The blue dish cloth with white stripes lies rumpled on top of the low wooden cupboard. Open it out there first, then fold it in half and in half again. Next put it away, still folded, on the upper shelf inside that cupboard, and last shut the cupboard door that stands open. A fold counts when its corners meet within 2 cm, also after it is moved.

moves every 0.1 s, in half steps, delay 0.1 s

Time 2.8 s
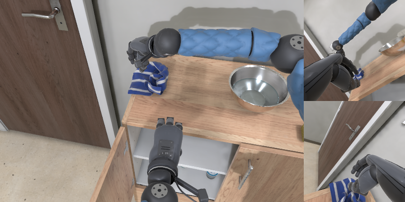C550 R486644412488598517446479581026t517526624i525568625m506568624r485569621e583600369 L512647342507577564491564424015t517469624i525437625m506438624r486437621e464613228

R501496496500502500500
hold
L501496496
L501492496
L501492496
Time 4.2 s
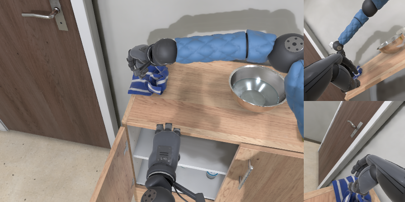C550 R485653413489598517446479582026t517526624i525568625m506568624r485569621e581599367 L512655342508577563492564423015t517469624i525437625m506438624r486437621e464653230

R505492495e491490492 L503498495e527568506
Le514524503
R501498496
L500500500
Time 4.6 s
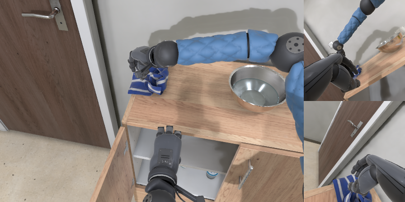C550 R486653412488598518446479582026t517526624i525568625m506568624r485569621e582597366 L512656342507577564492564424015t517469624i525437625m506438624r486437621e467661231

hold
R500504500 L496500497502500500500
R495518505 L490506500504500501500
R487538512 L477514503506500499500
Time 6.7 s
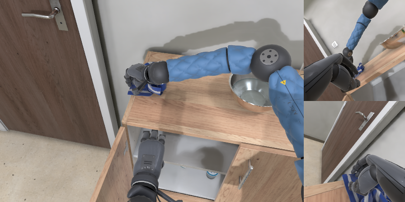C550 R480675416487598516441479578023t517529622i525568625m506568624r485569621e573607368 L502664344509571570492571430015t517469624i525437625m506438624r486437621e466667225

R515504456502470500500t501494502 L500510492502500502500
R518506453500466498500t500493502 L499512494
R523506450498464498500t500492502 L499512494
R529506449498466500500t499490502 L501510496
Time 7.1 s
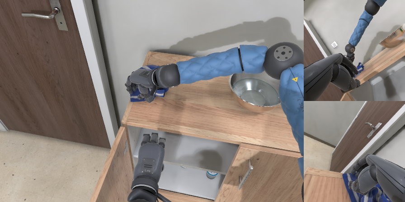C550 R484675405483598513422479559021t518531623i525568625m506568624r485569621e584606370 L502667343508570571491571430015t517469624i525437625m506438624r486437621e467670223

R535506448500466500500t499489502 L501508496
R540508445500466498500t499488502 L500506498
R542508443500466498500t499488502 L500506498
R544508446498468498500t499487502 L500504498
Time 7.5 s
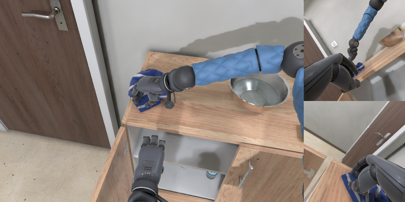C550 R491675394480598509410478538023t517529623i525568625m506568624r485569621e595606371 L502669343508570570491571430015t517469624i525437625m506438624r486437621e468671223

R547508449498474500500 L500502498
R549510451498480500500t500487501 L500500498
R552510454498484498500t500487501 L501500496
R554510456498488498500
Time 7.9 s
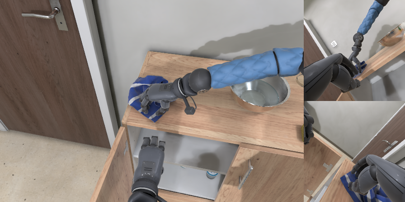C550 R500675384479598505405478522025t516526623i525568625m506568624r485569621e607609370 L502670343508570570491571430015t517469624i525437625m506438624r486437621e468672222

R558510459498492498500 L500498498
R554510464t501488501
R548510467500496498500
R536510473500496498500
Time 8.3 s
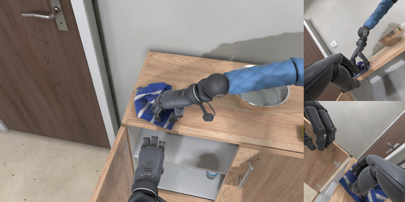C550 R509675378479598505404478519027t516525623i525568625m506568624r485569621e618616369 L502670343508570570491571430015t517469624i525437625m506438624r486437621e468672222

R527510479t501490502
R517510487498498498500
R510510492
hold
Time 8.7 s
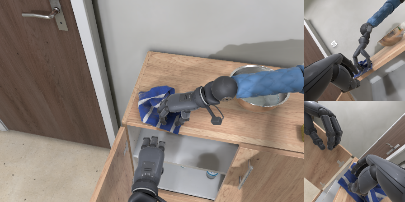C550 R513675375479598504404479517027t516525624i525568625m506568624r485569621e624623368 L502670343508570570491571430015t517469624i525437625m506438624r486437621e468672222

hold
R507504495t501485501i500504500m500504500r500504500 L502498498
R511494498498502498500t502480500i501508500m500508500r499507500 L506498501
R511478504499506496500t501480500m500507500 L509496506502500498500
R512464513497510495500 L510496510
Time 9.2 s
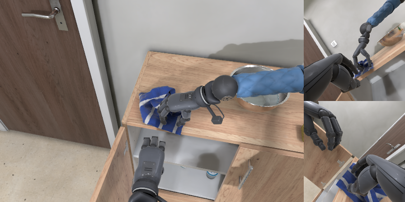C550 R514674375480598504404480517038t517517625i526571625m506572624r485572621e625624368 L502670344508571570491571430015t517469624i525437625m506438624r486437621e468672223

R516456522497514493500t499503499i500501500 L513496515
R520460531496520491500t499510499 L518494522502502500500
R522470543494526489500t499512499 L521494529
R524480550495530487500e489476502 L522494531502502498500e512482531
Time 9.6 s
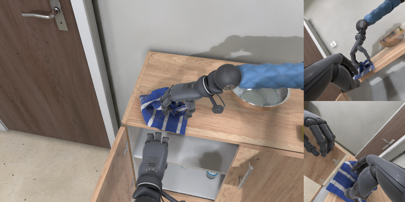C550 R517667380486599503405486528049t517510624i526576625m506576624r485576621e625623367 L505670348509570571491572431015t517469624i525437625m506438624r486437621e471672227

R526484550497532487500t500504500 L522496531502502498500e508474532
R525488548497532487500 L522496533502502500500e507470534
R520488541496526489500 L523496539502502500500e514470540
R516490530497518493500 L523498546502502500500e520468543
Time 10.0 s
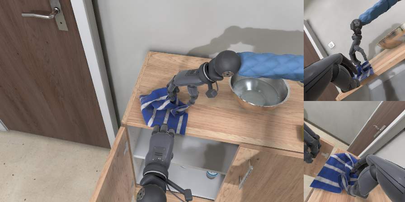C550 R523664392496600501414496550042t517518623i526576625m506576624r485576621e624619367 L510669356510569572490573432015t517469624i525437625m506438624r486437621e473668234

R511494517499512496500 L524500552500502500500e527464548
R505496505 L523504556500502500500e534462552
R502496498 L520506551e539472547
L518508542502502500500
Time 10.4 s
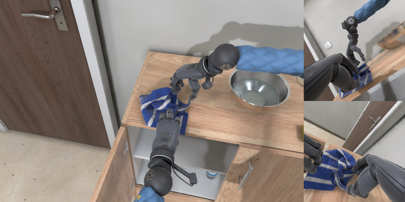C550 R525663397500600499419500559042t517518623i526576625m506576624r485576621e622616367 L515670368512568572489573432015t517469624i525437625m506438624r486437621e479660244

L514510530
L509512518
L505510507500500500500
L500504500
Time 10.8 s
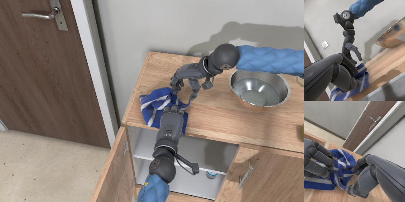C550 R525663397500600499419500559042t517518623i526576625m506576624r485576621e622617367 L518674376512568572489573433015t517469624i525437625m506438624r486437621e487658251

L501502496t500501500
hold
hold
Lt500503500
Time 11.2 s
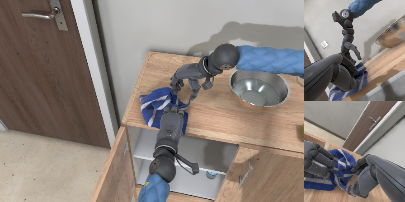C550 R525663397500600499419500558042t517518623i526576625m506576624r485576621e622617367 L518674376512568572489573433013t517467623i525437625m506438624r486437621e487659251

Lt500504500
Lt500504501
R503494496 Lt500505501
hold
Lt500505501
R501496496 Lt500506501
hold
Lt500506502
R505498495500498500500t500504500i500496500m500496500r500496500 Lt500506502
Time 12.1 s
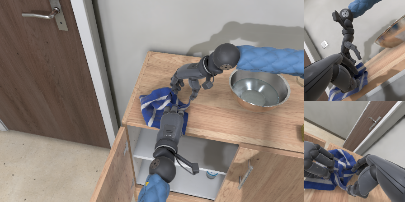C550 R525663396500600499419500559042t517518623i526576625m506576624r485576621e623617367 L518674376513568572489573433014t517468623i525437625m506438624r486437621e487659251

R511502488500492500500t500505500i500497500m500498500 Lt500507502
R514510482502484500500t500500501i500499500m500499500r500499500
R517518479502482500500t500502500i500499500m500499500r500499500 L500500498
R516524481500484500500t501510498i500494499m500496499r500499500
